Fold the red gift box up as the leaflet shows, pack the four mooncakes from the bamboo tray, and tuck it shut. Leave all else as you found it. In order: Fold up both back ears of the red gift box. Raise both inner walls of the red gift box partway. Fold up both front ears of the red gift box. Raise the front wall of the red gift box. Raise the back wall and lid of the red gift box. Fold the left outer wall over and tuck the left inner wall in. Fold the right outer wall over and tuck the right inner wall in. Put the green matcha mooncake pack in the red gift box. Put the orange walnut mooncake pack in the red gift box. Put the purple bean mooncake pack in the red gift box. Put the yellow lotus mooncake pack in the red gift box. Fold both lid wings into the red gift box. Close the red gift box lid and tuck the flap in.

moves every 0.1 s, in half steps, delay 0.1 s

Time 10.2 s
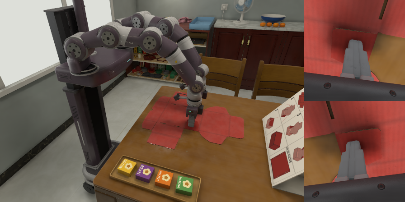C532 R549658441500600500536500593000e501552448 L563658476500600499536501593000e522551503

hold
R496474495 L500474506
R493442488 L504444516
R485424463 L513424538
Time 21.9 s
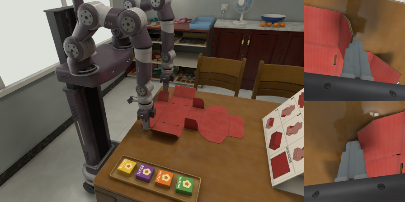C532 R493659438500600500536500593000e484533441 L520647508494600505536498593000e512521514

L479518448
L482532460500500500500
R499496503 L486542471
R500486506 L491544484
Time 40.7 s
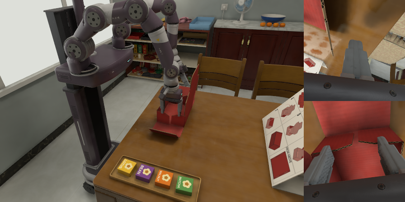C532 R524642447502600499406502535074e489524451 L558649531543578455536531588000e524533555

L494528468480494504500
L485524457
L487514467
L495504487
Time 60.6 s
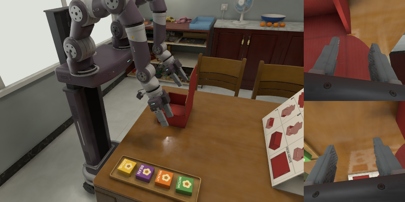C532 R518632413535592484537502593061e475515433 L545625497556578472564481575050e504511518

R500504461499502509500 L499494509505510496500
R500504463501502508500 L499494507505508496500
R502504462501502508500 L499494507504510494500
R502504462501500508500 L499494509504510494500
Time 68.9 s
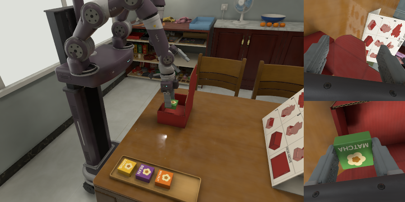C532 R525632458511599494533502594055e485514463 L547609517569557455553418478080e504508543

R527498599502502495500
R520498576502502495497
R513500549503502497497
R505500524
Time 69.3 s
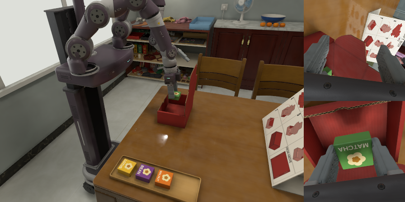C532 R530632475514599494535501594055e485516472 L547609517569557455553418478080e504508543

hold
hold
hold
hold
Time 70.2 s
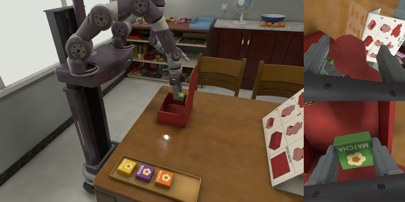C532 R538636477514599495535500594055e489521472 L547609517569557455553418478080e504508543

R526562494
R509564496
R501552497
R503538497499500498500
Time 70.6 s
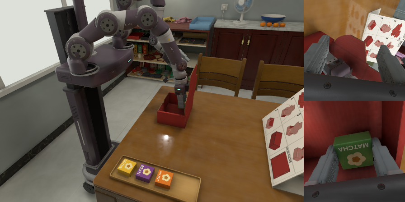C532 R543650476514599494535500594055e495534472 L547609517569557455553418478080e504508543

R507528497
R507522495500500500511
R503512497
hold
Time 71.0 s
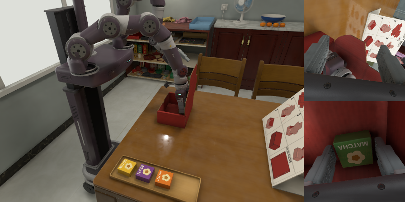C532 R545656475514599494535500594066e497541472 L547609517569557455553418478080e504508543

hold
R496492500
R488466503
R481436506
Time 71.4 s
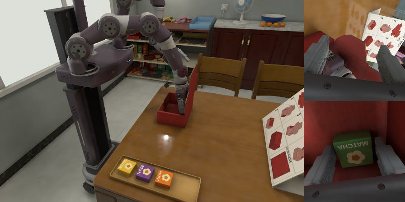C532 R544655475514599494535500594066e497541472 L547609517569557455553418478080e504508543

R475416508
R472408505
R467418481500498500500
R459436452499496503500
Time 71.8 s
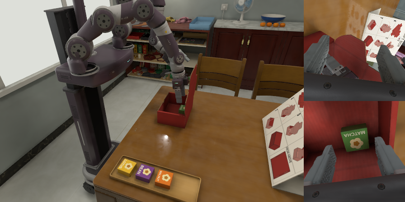C532 R538636475515599494534500594066e489522471 L547609517569556455553418478080e504508543

R454466424500496506500
R454490407500498506500
R455500399500498504500
R454502398500500504503
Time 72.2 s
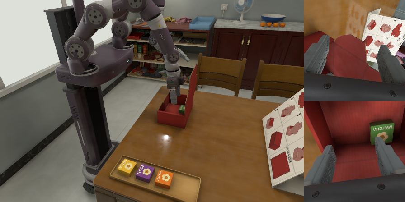C532 R530632460513599495532501595066e486516463 L547609517569557455553418478080e504508543

R454502396500502504500
R454502398500502504500
R454502398500502504500e491494430 Le498500501
R457504399501502504500
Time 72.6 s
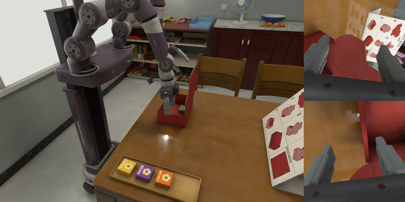C532 R520633435510599496533501594069e483514445 L547609517569557455553418478080e504508543

R460506395501504502500
R466508393501506502500
R470510393
R475514394497504499500
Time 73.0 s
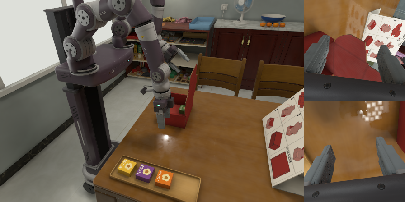C532 R513634415508600497536500593069e480515433 L547609517569557455553418478080e504508543

R478516392497504499500
R480516392
R480516392499502498500
R480516392
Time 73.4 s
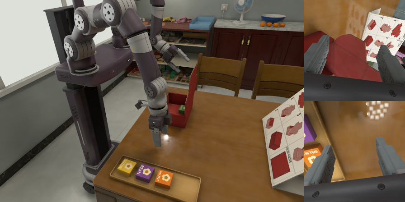C532 R509638393509600497537500593069e476520419 L547609517569557455553418478080e504508543

R481518393497498499500
R481516400
R486512422497498499500
R490506448
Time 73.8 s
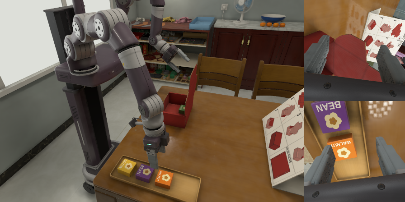C532 R505642371509600497536500593069e471529406 L547609517569557455553418478080e504508543

R494502474
hold
hold
hold
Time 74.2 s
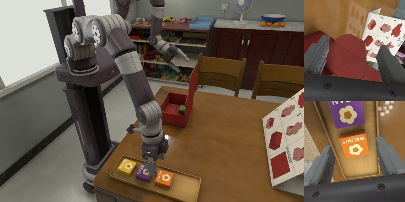C532 R504643366510599496536500593069e470532403 L547609517569557455553418478080e504508543

hold
hold
R510518494
R521536487
R519544488
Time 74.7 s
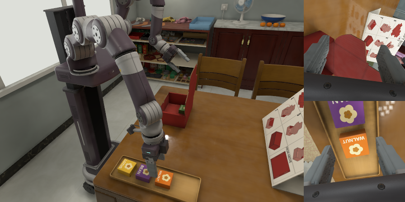C532 R505644365510599496536500593069e470534403 L547609517569557455553418478080e504508543

R510540494
R504538499
R501532502
R499518503
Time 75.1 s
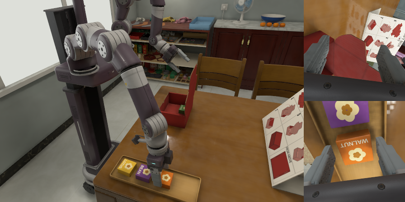C532 R508653363509599496536500593069e473544401 L547609516569557455553418478080e504508543

hold
hold
R498498501500500500497
R498498501500500500497
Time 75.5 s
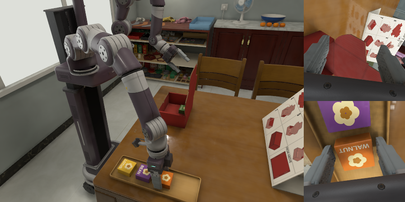C532 R508656363510599496536500593069e473546400 L547609517569557455553418478080e504508543

R499498503500500500497
hold
R499498503499498498497
hold
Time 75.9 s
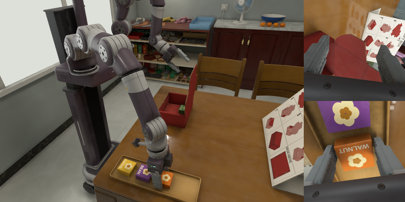C532 R508656363509599496536500593063e473546400 L547609517569557455553418478080e504508543

R498498501500500500497
hold
R498498501500500500497
hold
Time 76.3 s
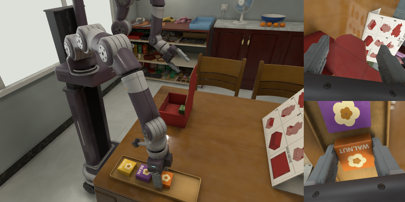C532 R508656363510599496535500593057e473546400 L547609517569557455553418478080e504508543

R499492503500500500497
R499466503500500500497
R500436504500500500497
R500422522500502500497
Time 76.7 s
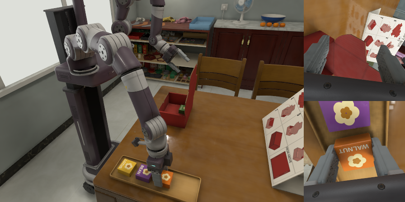C532 R508654363510599496535500594055e473544401 L547609516569557455553418478080e504508543

R503426544500502500497
R504446574501502502497
R507468597501504502497
R507480607501504502497
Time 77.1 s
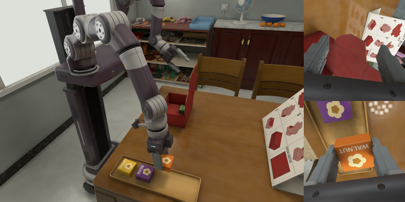C532 R509639372510599496537500593055e472529407 L547609517569557455553418478080e504508543

R507482607501502502497
R507482607503500501497
R507482607503498501497
R509482608501496502497
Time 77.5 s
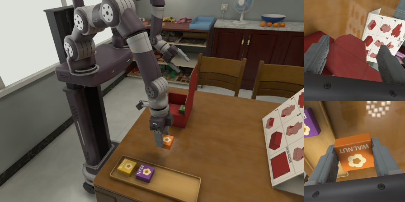C532 R511636394509600496538501592055e476519420 L547609517569557455553418478080e504508543

R509484608501496502497
R511488608503496501497
R515490606502496499497
R517492607502498499497
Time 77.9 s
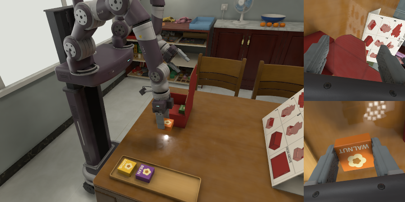C532 R513632417508600496536501593055e479514434 L547609517569557455553418478080e504508543

R520496608500498500497
R522498608500498500497
R523500605502500499497
R523500605501500497497
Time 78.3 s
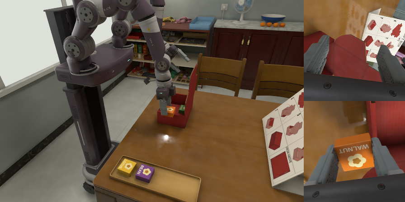C532 R518632440508600495534502594055e482512449 L547609517569557455553418478080e504508543

R523500599501500497497
R517500579504500499497
R512500556504500499497
R505500528502500499497
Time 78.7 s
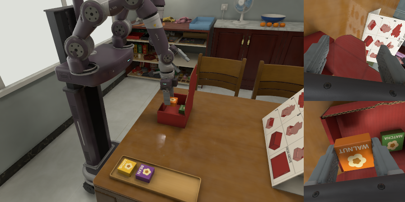C532 R523632460509599496535501594055e484513462 L547609517569557455553418478080e504508543

R499498509
R498498501
hold
R503500497
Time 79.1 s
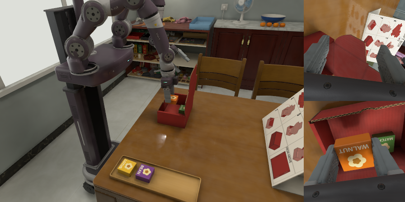C532 R524632464510599496535500594055e484514464 L547609517569557455553418478080e504508543

R523514487499500498497
R543530474499500498497
R548544470500500500497
R541556473500500500497
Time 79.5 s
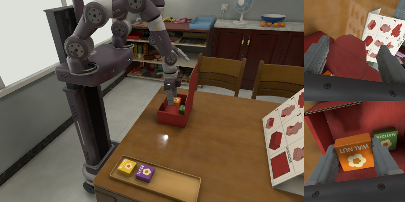C532 R529635461510599496535500594055e488518462 L547609517569557455553418478080e504508543

R524564484499500498497
R506564493499500498497
R501552497501500497497
R504538499501500497497
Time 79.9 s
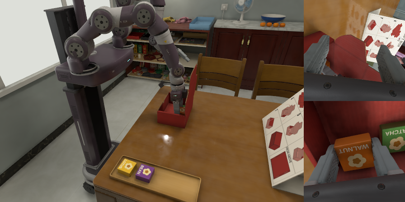C532 R535649457510599496535500594055e494531460 L547609517569557455553418478080e504508543

R506530498500500500497
R507524497500500500511
R505512496
hold
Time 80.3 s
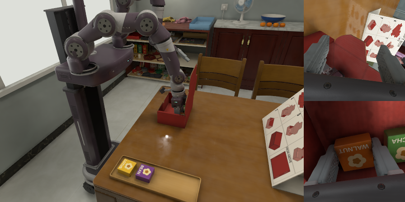C532 R536656457510599497535500594055e497538459 L547609517569557455553418478080e504508543

hold
hold
R498498501
R496494501
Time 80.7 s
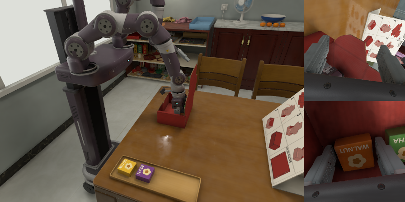C532 R537657457510599497535500594066e497538459 L547609517569557455553418478080e504508543

R490470502
R483440505
R477420507
R474414506
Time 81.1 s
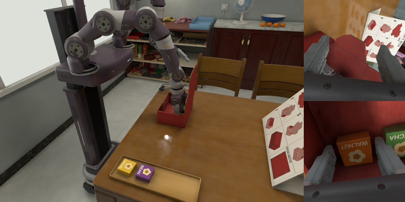C532 R535650457510599497535500594066e495532459 L547609517569557455553418478080e504508543

R468418491
R460432471500500504500
R455460443501498508500
R452488418501498508500
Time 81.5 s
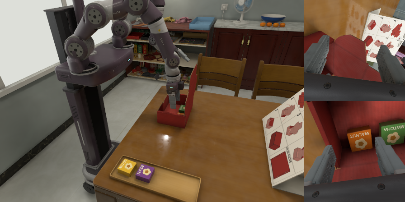C532 R529634455510599496535500594066e487517458 L547609517569557455553418478080e504508543

R450502408501500508500
R452504407501500508503
R451504410503500507500
R451506410503502507500
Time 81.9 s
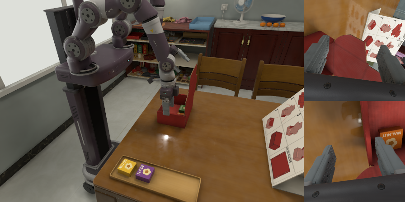C532 R519633437504600498534500594067e483514446 L547609517569557455553418478080e504508543

R452508407502504506500
R454510407
R454514407499502503500
R454516408498504501500
